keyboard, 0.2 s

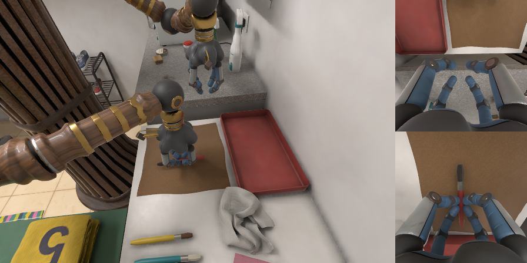R -88 557 379, 0 100 0, 63 0 77, 15, tips 0 -17 175, 17 1 176, 2 17 176, -17 -1 176. L 10 409 615, 0 100 0, -65 0 -76, 39, tips 0 30 179, 29 0 179, 0 -29 178, -30 0 179. Base. Camera 1419, -4 74 68, 100 5 0

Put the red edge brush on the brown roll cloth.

R> f2 w2 x15 L> x1
